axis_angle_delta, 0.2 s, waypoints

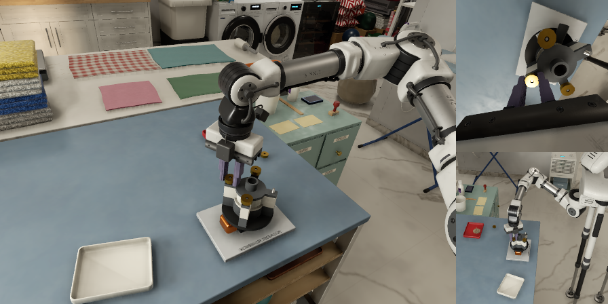R 618 219 140, -1 0 -100, -84 -54 0, 23. Base. Camera 189 476 582, 70 -40 -60, -45 -89 7

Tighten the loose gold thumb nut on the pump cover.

position: 0.1 -0.1 0.0; rotation: -0.03 0.03 -1.00 12.5; gripper: 3.3
base: 0.0 0.0 0.0
